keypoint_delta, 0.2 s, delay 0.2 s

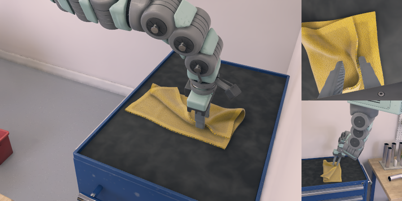R 157 556 698, 13 95 28, -41 31 -86, 30. Camera 1555, 1 58 82, 100 -2 0

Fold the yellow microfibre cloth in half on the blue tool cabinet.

R501485501497505494490503480
